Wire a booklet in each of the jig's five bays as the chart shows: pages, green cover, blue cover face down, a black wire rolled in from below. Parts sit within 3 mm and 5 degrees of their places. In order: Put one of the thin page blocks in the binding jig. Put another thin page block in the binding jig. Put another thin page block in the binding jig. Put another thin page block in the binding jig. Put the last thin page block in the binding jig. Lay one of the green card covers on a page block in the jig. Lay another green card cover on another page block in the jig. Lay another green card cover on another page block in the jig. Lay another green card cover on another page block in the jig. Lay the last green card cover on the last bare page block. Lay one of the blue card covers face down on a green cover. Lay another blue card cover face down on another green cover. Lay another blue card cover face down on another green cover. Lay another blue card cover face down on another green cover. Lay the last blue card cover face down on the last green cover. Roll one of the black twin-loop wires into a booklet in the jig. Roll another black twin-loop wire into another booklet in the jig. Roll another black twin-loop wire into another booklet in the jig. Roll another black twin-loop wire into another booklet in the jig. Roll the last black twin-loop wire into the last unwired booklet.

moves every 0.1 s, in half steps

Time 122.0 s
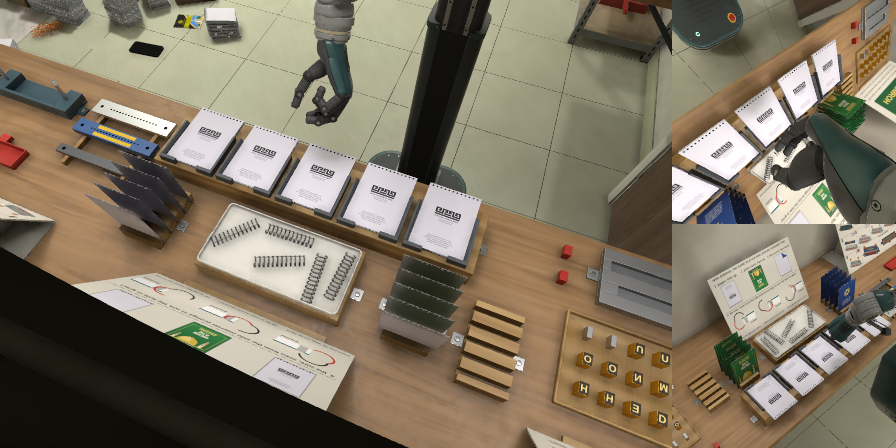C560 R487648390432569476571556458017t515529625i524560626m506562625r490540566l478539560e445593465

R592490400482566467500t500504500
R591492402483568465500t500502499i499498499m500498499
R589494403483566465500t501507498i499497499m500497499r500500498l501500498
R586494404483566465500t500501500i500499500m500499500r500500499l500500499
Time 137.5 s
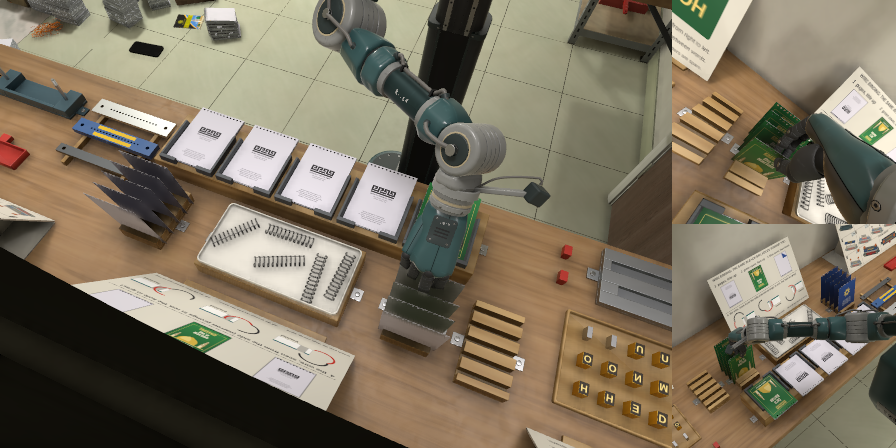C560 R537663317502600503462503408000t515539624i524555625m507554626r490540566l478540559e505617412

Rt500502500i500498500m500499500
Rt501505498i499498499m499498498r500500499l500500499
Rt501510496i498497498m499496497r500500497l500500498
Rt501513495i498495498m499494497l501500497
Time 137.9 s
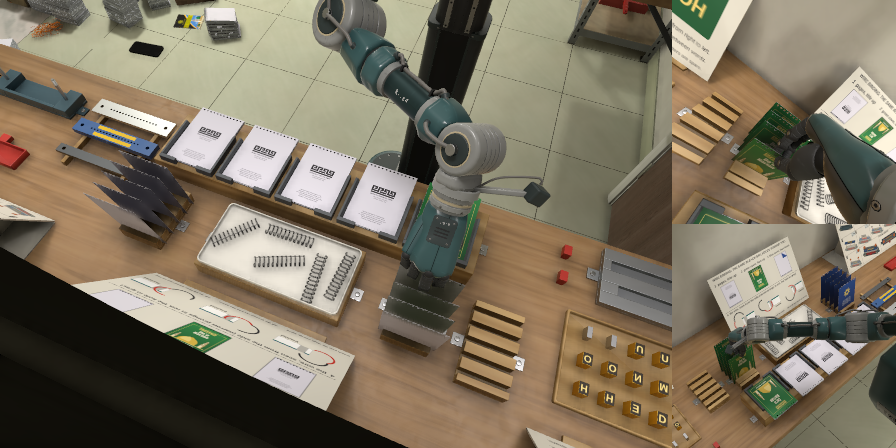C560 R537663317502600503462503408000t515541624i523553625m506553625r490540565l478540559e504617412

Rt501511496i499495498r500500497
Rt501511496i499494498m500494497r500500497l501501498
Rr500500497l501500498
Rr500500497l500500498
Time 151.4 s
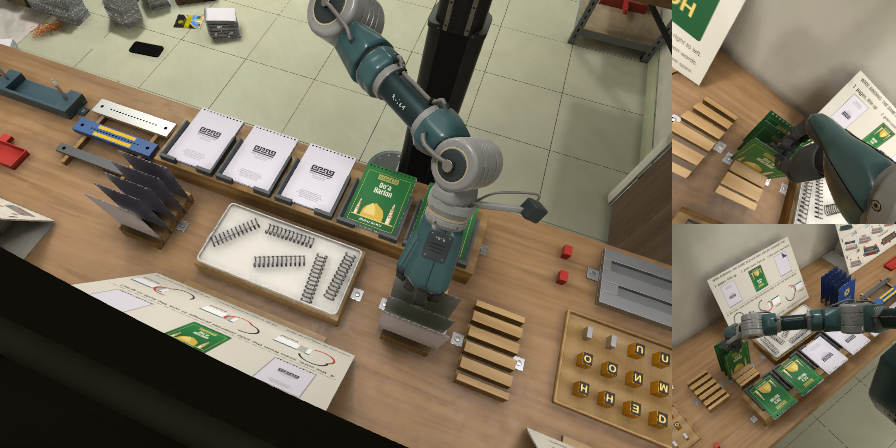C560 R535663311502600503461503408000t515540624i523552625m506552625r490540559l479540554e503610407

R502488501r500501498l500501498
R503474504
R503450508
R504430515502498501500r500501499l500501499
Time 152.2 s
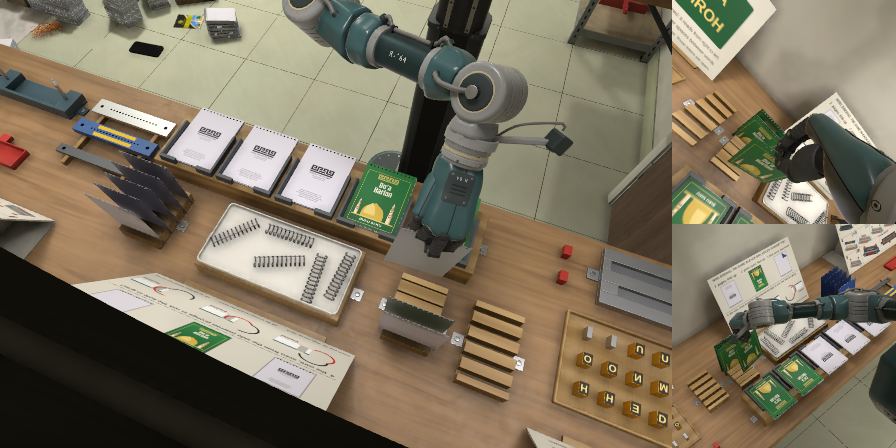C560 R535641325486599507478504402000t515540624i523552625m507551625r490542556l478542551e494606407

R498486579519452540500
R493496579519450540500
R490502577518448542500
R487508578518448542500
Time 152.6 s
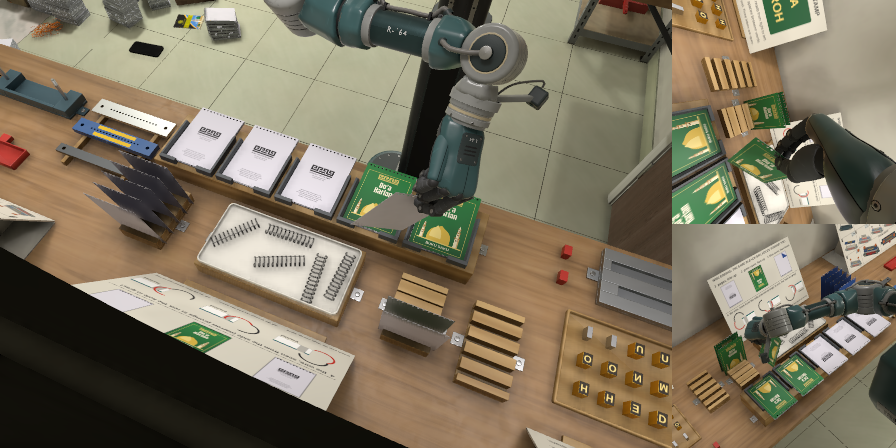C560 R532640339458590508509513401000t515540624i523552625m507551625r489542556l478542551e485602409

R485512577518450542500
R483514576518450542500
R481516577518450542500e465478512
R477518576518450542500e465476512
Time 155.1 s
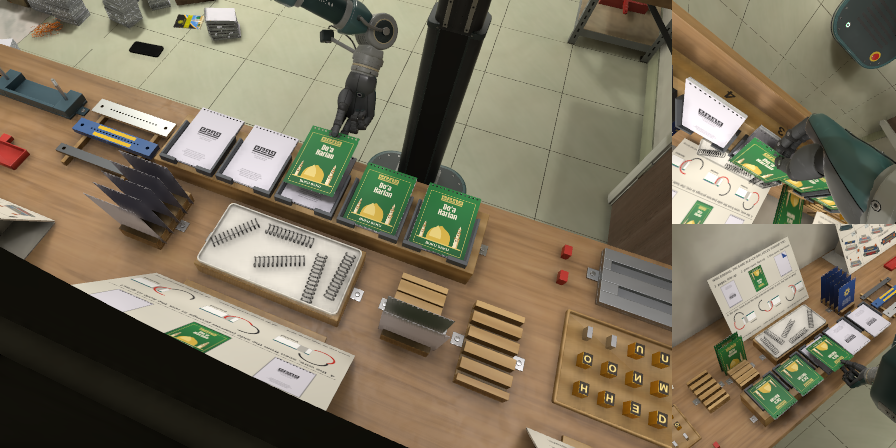C560 R498677404462510408505599509000t515541624i524552626m507552625r490543556l478542551e454601444

R503512499498502504500e504514511
R505522498499502506500e510530520
R505528498497502510500e514536522
R505528498495502506500e515532520
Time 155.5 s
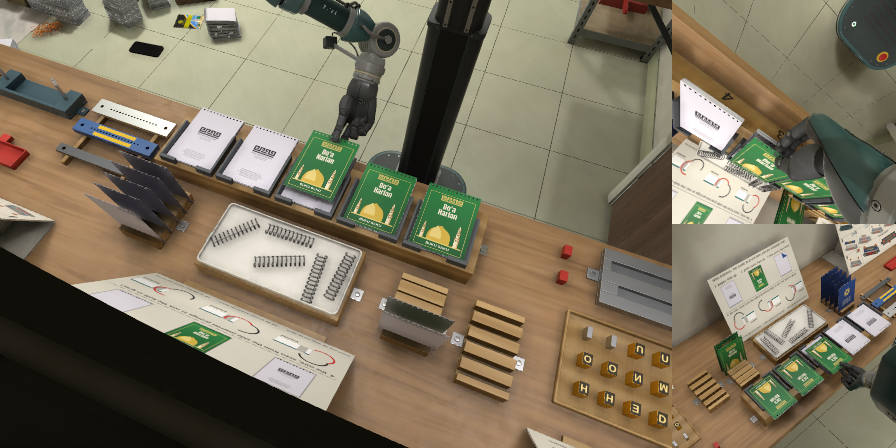C560 R498682403461507408500600508000t515541624i524552626m507552625r490543556l478542551e456607447

R504524500496500505500e511524519
R502518501496500503500e506516516
R502512501t501508497m499495498e502512514
R502506501t500503499i500499499m500498499
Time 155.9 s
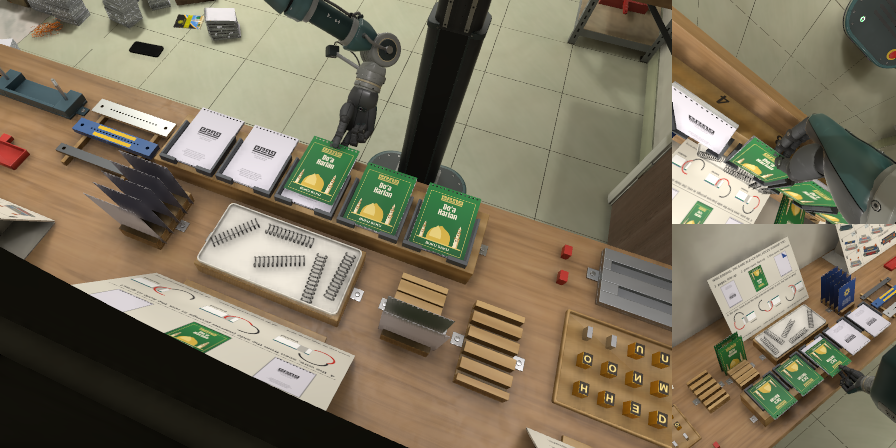C560 R498686403460504408498600505000t515541624i524552626m506552625r490543556l478542551e458611451

Rt500499500i500501500m500501500
Rt500499500i500502500
Rt500498500i500502500m500502500
Rt500498500i500503500m500503500
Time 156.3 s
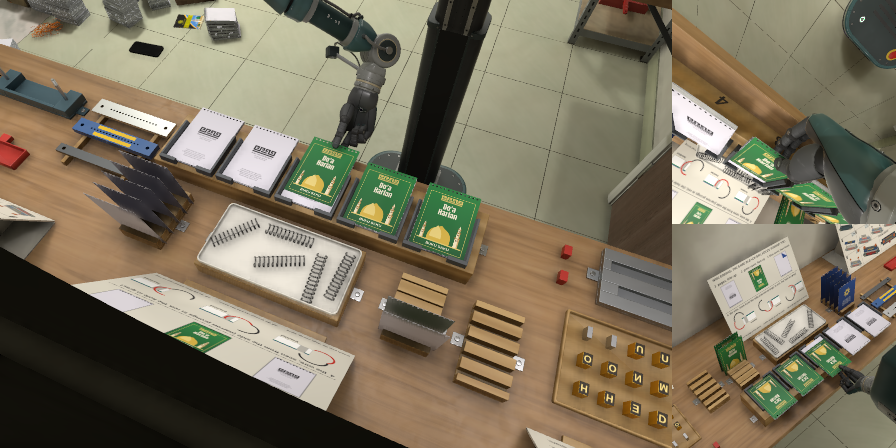C560 R498686403460504408498600505000t515539624i524554625m507553625r490543556l478542551e458611451

Rt500495500i500506500m500506500r500499501l500499501
Rt500496500r500500503l501498504
Rr500498506l500499503
Rr500499504l501498505
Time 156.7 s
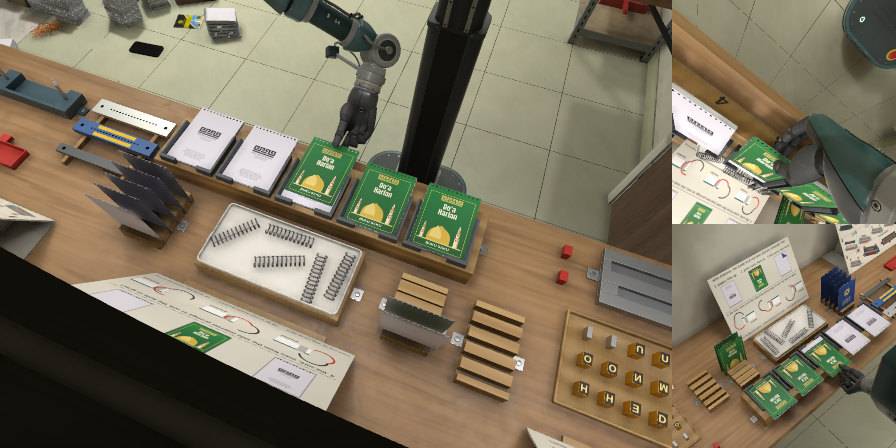C560 R498686403460504408498600505010t515534624i524560625m507559625r490542559l478541554e458611451

Ri499500500m500501500r500497504l500500503
R505500509r500498503l500500503
R507500517r500499503l500500502e498506523
R511496523509500495500e493502534
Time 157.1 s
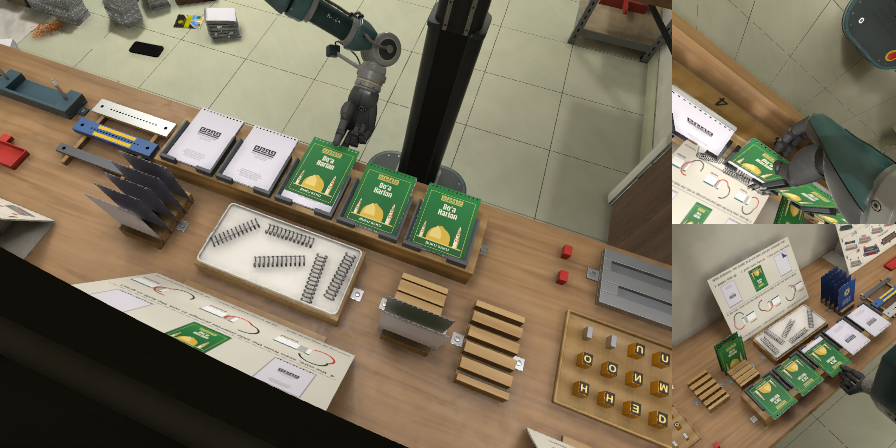C560 R498686404460504408498600505011t515534624i523560625m507560625r490539564l478540558e458612453

R512492526520500492500r500500502
R506484512536500484500r500501502l501500501
R498478495551500476500
R493476481554500475500
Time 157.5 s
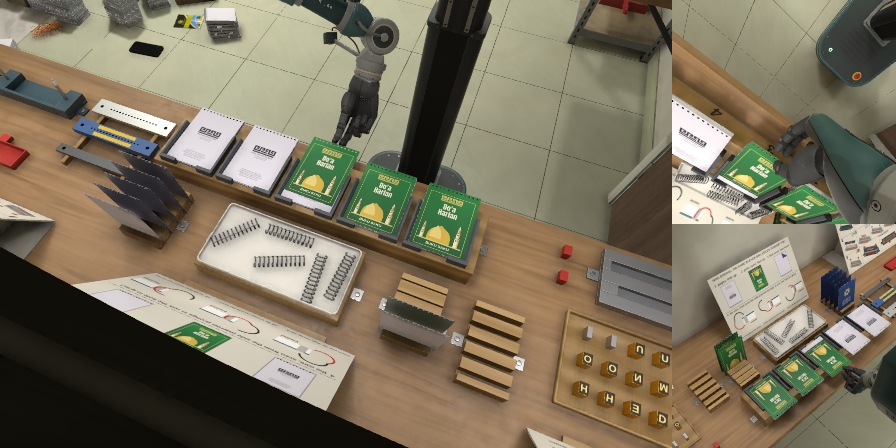C560 R499684407462532413510595530011t515534624i523560625m507560625r490540566l479540559e452604455

R492480476546500478500l500499501
R490488471534500485500
R491494469520500490500
R493498477509500495500
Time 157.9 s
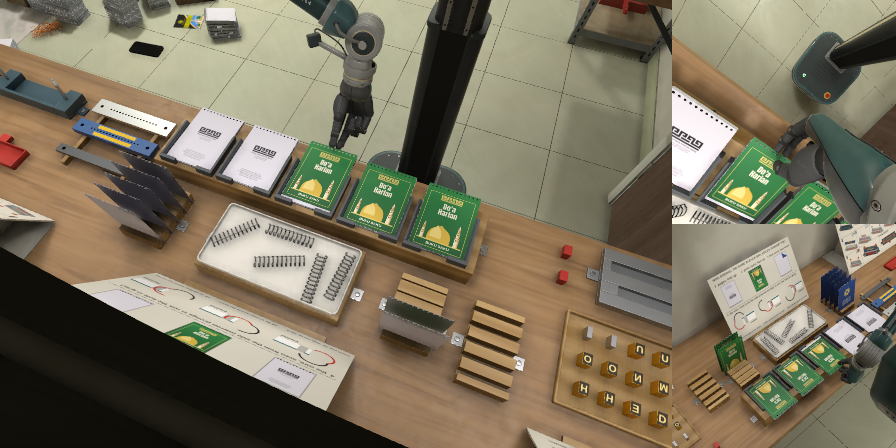C560 R497682401468557425522582553011t515534624i523560625m507560625r490540566l478539560e448593450

R497498488
hold
R501500494
hold
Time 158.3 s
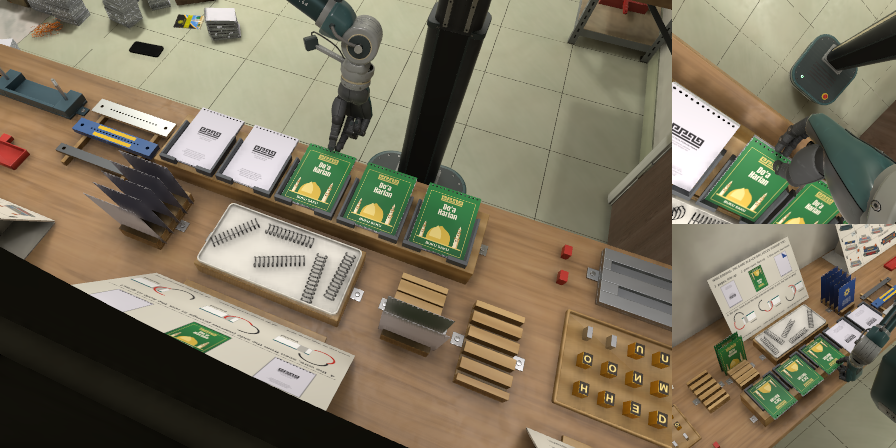C560 R497682400468559426522581554011t515534624i523560625m507560625r490540566l478539560e448593449

R500500496499500502500
hold
R501498498m499499501
R503496504
R508484511498502499500
R515468514497508496500m500498500
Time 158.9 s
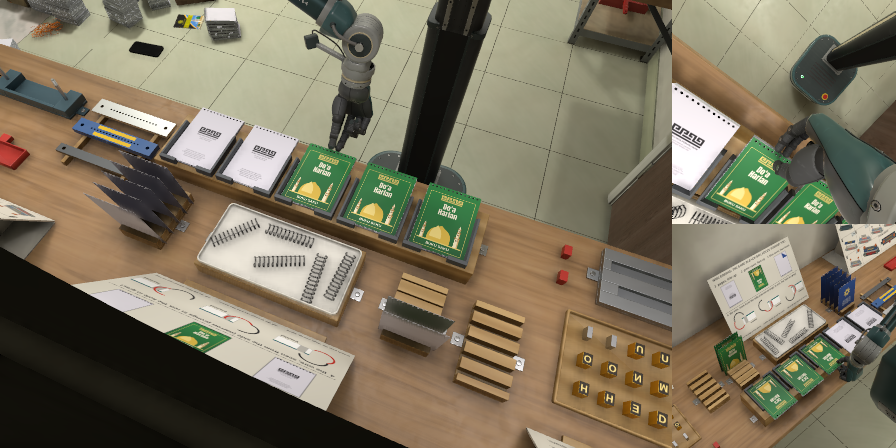C560 R497681401468559426523581554011t515534624i523560625m506560626r490540566l478539560e447592450

R525446503495524491500m501500500
R535432483493540483500e499488488
R541434460490556475500
R545442444487566472500
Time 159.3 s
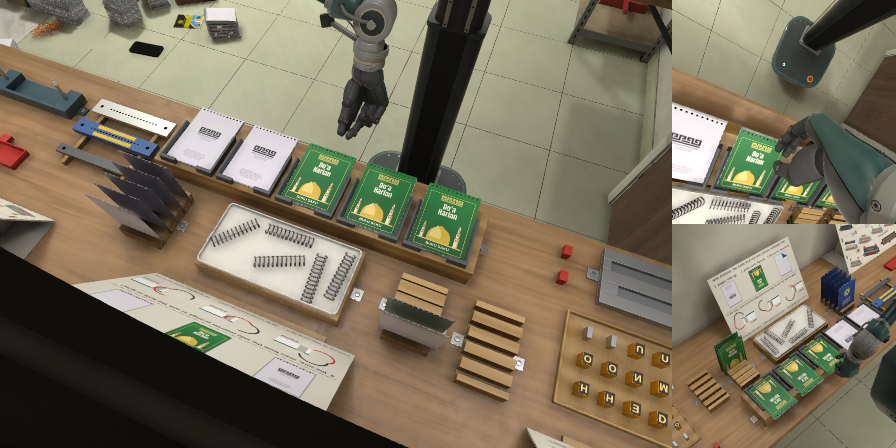C560 R503668398456560433546579540011t515534624i523560625m507559626r490540566l478539560e448591447

R546452436488570470500
R544458430486570469500
R543462425486570469500
R542466421486570469500
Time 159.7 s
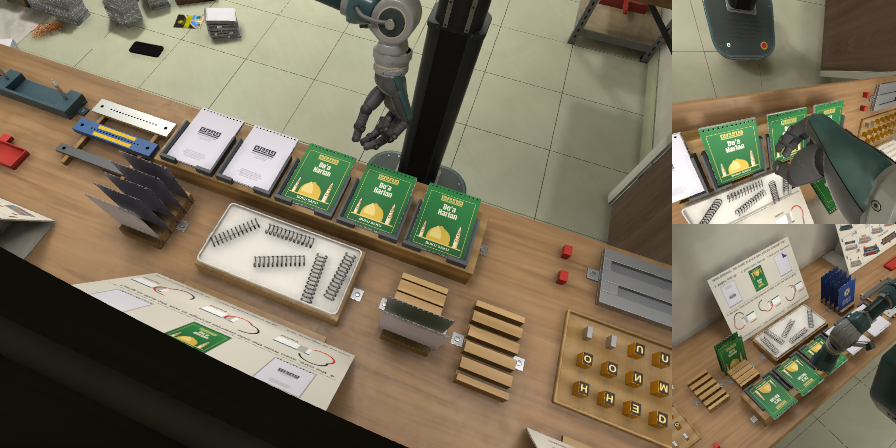C560 R512659384441567455575566500011t515534624i523560625m507560626r490540566l478539560e453596439

R540468417486570469500e534520456
R538470416486570469500
R535474413486570469500
R533478412486568469500
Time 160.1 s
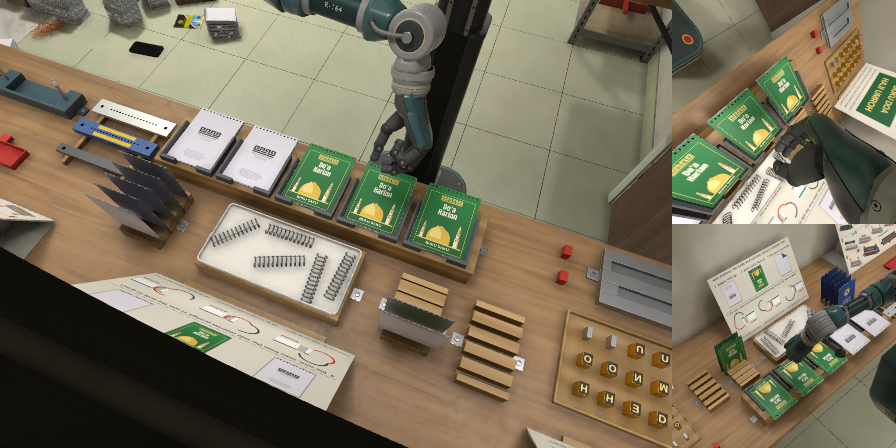C560 R520653366441578481576546453011t515534624i523560625m507560626r490540566l478539560e462601429

R532480411486568469500
R530482410486570469500
R528486409486570469500
R525488406485570471500
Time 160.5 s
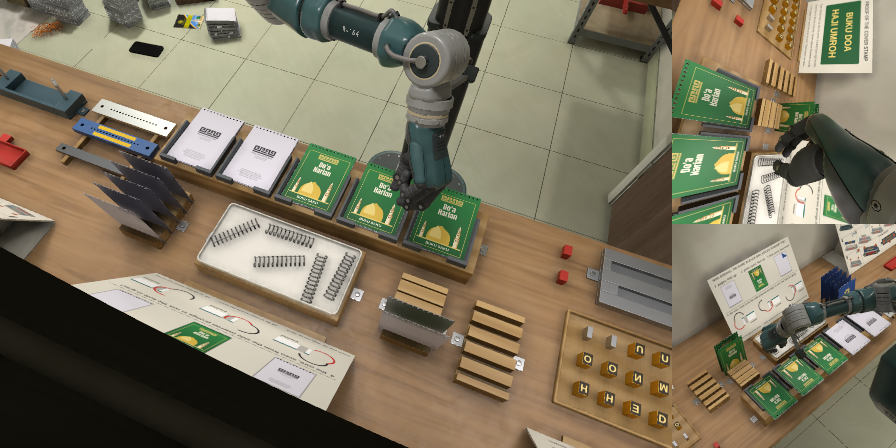C560 R526650347457590501549524416011t515534624i523560625m507560626r490540566l478539560e474607421

R523490405485570471500e562510459
R519494405483570470500
R516498401483570470500
R514504402485568471500
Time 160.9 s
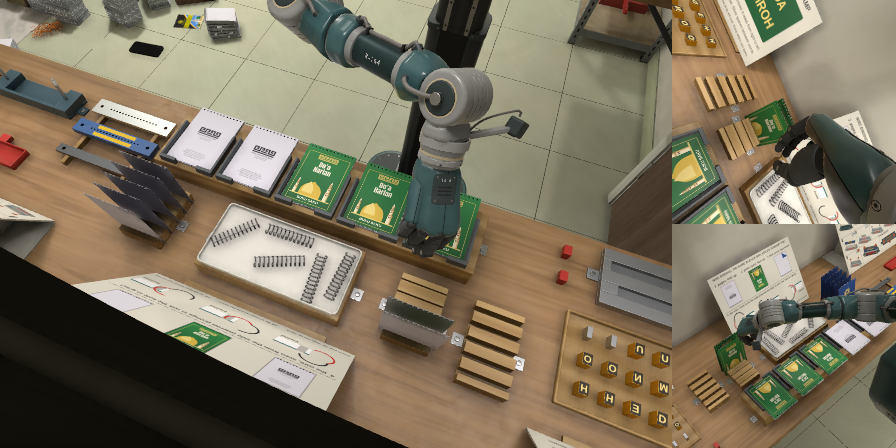C560 R531649326482598508502509400011t515534624i523560625m507560626r490540566l478539560e489609412

R508514400486562473500
R504522404488552479500e572474457
R501522429491536487500e548462461
R497516454495518493500e527464471
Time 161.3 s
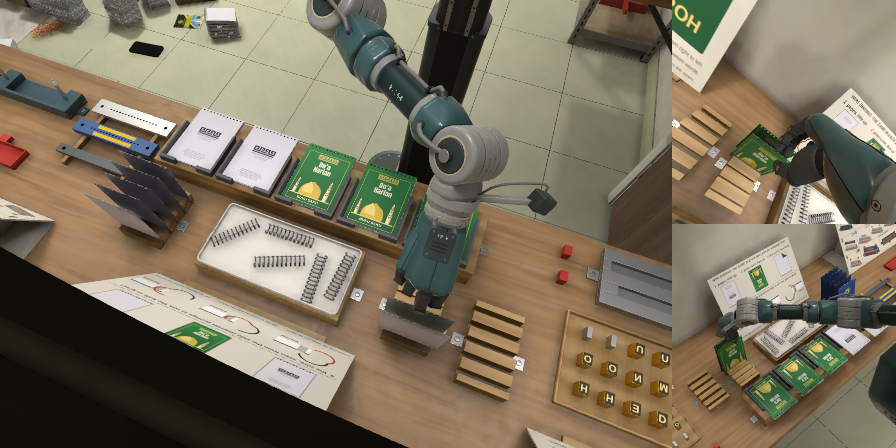C560 R533652307501600505467505406011t515534624i523560625m507560626r490540566l478539560e504604403

R495508478496506498500e513480486
Re504492495
R501498503497500501500
hold
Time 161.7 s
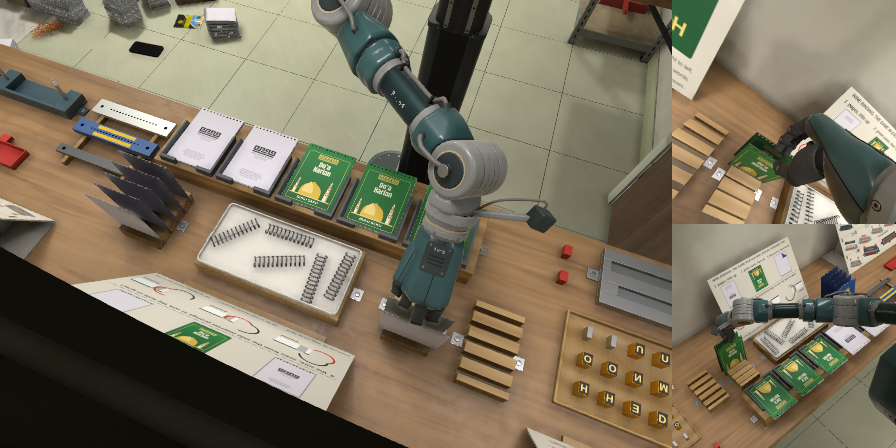C560 R532654303503600503462504407011t515534624i523560625m507560626r490540566l478539560e505602401

hold
R502506501
R499512502e500492496
R500522504499502502500e498490495
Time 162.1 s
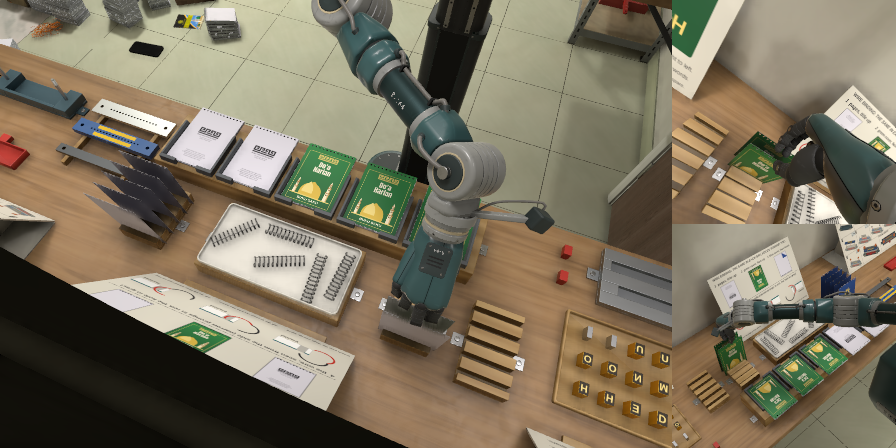C560 R532656303503600503463504407011t515534624i523560625m507560626r490540566l478539560e505602401

R498526504e500492496
R503526508e501498498
R504522511e498500499
R506516512e498498499
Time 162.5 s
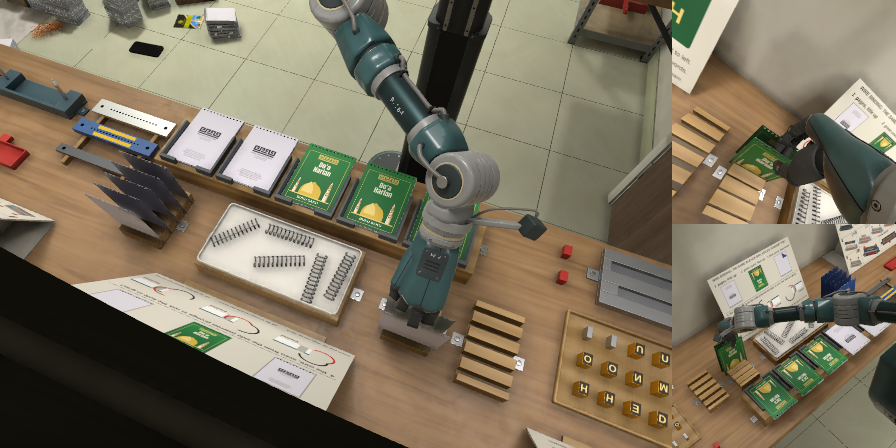C560 R532661304502600503462503408010t515534624i523560625m507559626r490540566l478539560e504601401

R502508510e496496498
R502502505
hold
hold
Rt500505500i500495500m500494500
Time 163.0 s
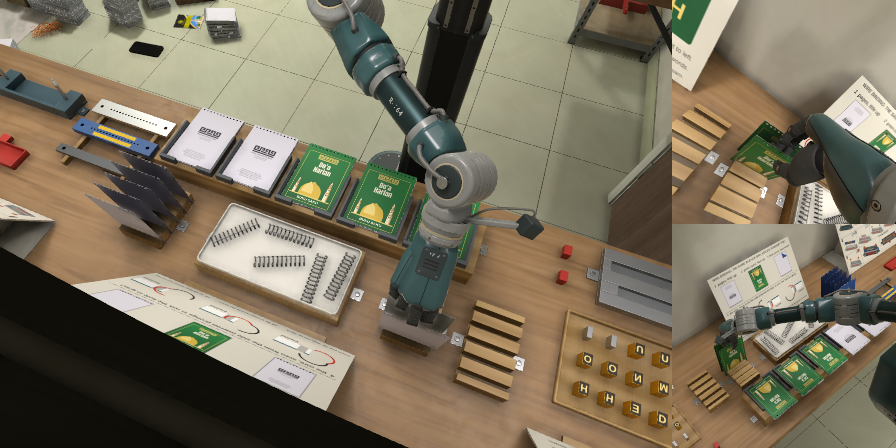C560 R532662305502600502462503408010t515534624i523560625m507559626r490540566l478539560e503601401

hold
Rt500505500i500495500m500494499
Rt500505500i500494500m500495499
Rt500504500
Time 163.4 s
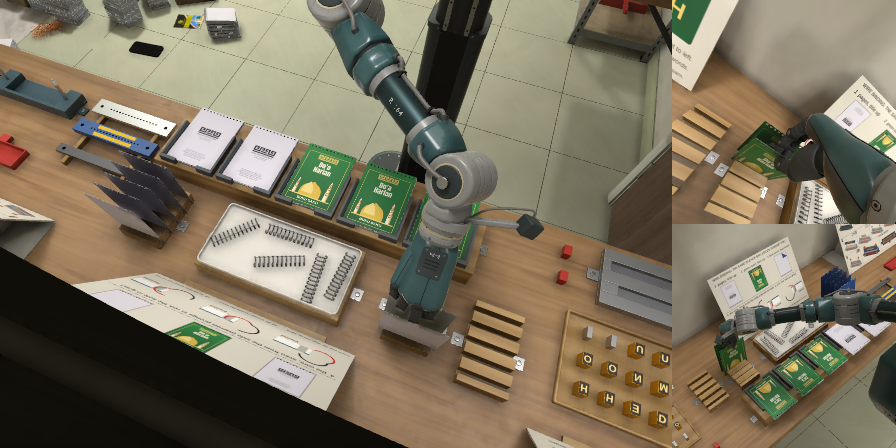C560 R532662305502600503462503408000t515539625i524554626m507553625r490540566l478539560e503601401

Rt501504499i500498499r500500499l501500499
Rt501509497i499498498m499496498r500500497l501501498
Rt502513494i499496497m499494496l501500497
Rt501512495r500500497l501500497
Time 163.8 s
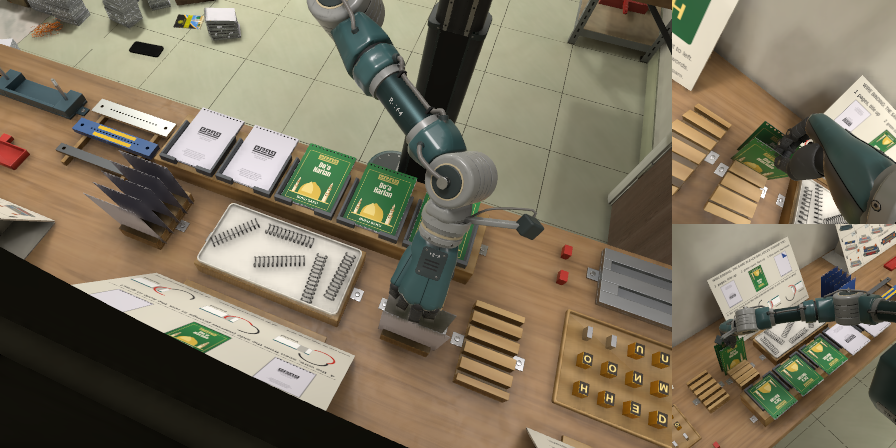C560 R532662305502600503462503408000t515541625i524553625m507552626r490540565l479539558e503601401

Rt501513495i499493498m499492496r500500497l501500497
R503500504r500500497
Ri498494498r500500497l500500498
R500500504m499493497r500500497l500500498
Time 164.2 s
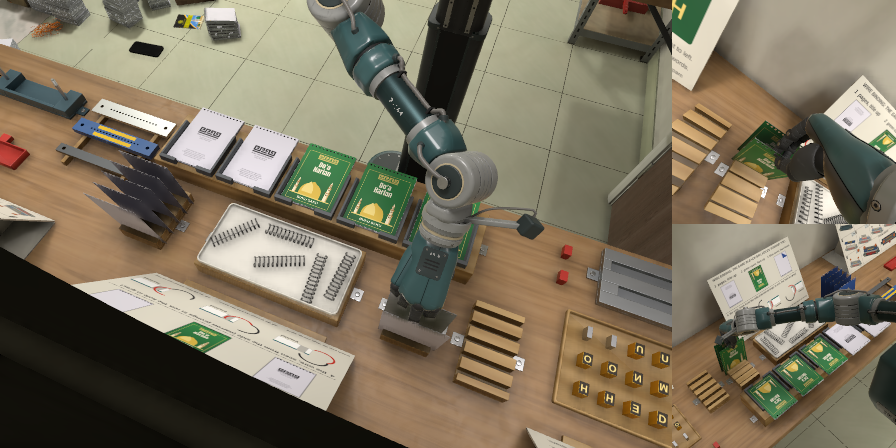C560 R532663305502600502462503408000t515540624i524552625m506551625r490540561l479539555e503601401

hold
Rr500501497l500501498
hold
R502498501
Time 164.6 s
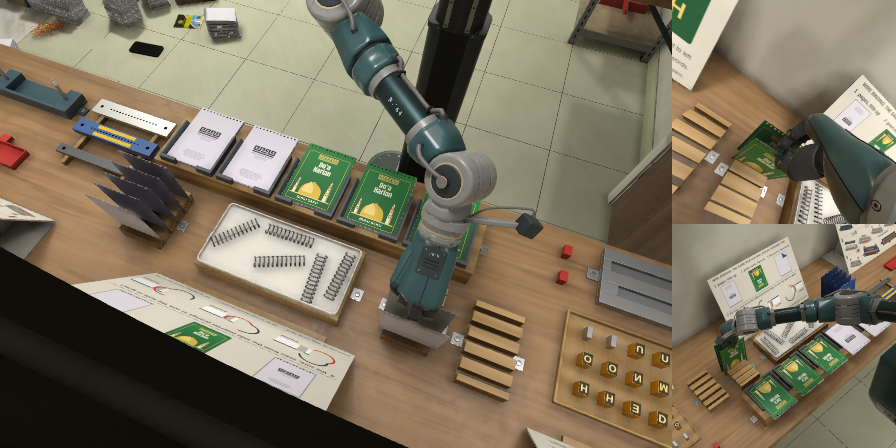C560 R532663305502600502462503408000t515541624i523552625m506551625r490541558l479540552e503601401

R502490501i499495498r500501499l500501499
R503476504e493484492
R503454508e481478493
R502436514502500501500r499501499l500501499e476476495
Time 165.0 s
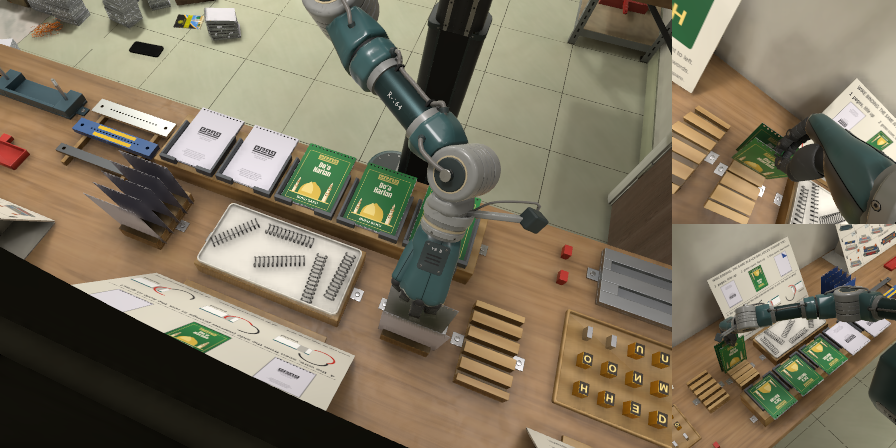C560 R532659306502600502462503408000t515541624i523552625m506551625r490542557l478541552e500598400

R502426532502494505500e462476502
R503426555504488511500
R500442575508476520500
R493462588515464529500
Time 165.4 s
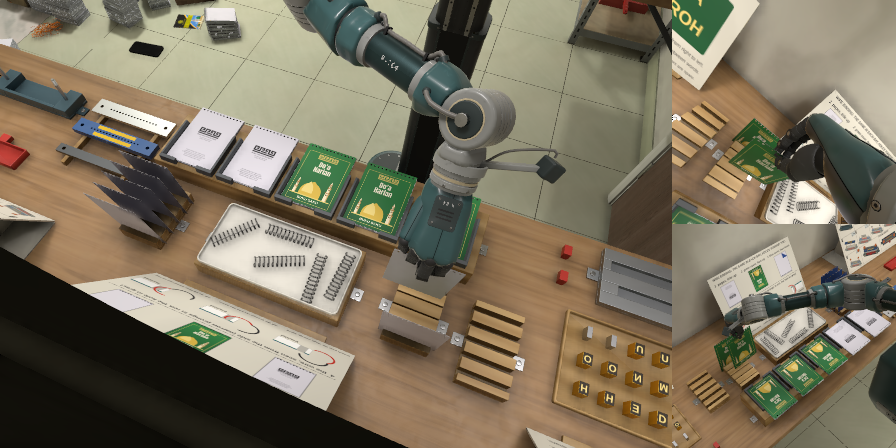C560 R532643316494600505470503405000t515541624i523552625m506551625r490542556l478542551e489594403

R487478591516456536500
R482490589517452539500e449474518
R476500586517452539500e451474519
R474504587519452540500e455476520
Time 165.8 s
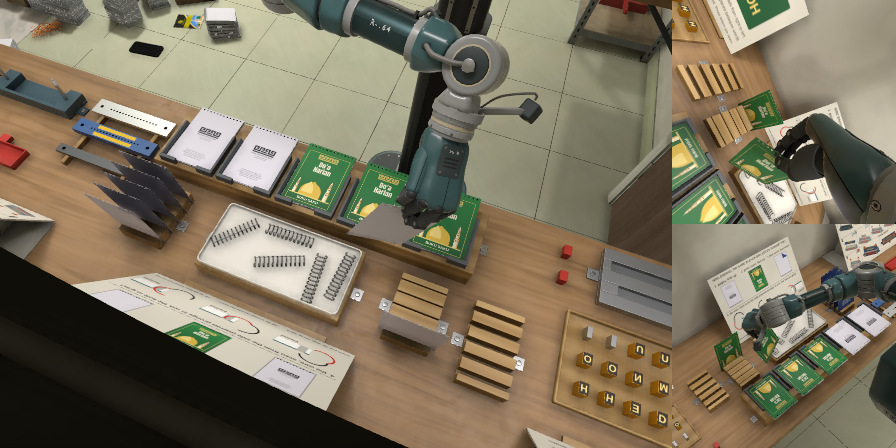C560 R527640335464593508502510401000t515541624i523552625m506551625r490542556l478542551e478589407

R469508587519452540500e456478523
R467510588517452539500e457478526
R463512587517452539500e456478528
R459514585519452540500e458478528
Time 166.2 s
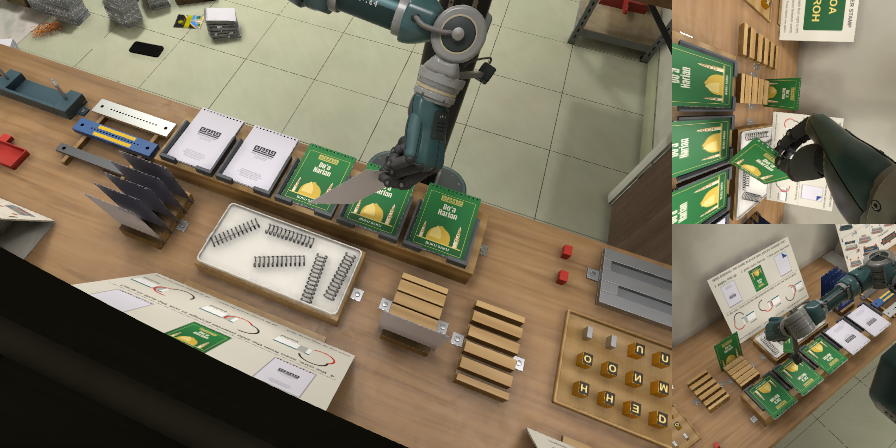C560 R519641352440580502529524407000t515541624i523552625m506551625r490542556l478542551e468584413

R458518584519452540500e461480530
R455520585517452539500e459476534
R453522584515454538500
R451524583517454539500
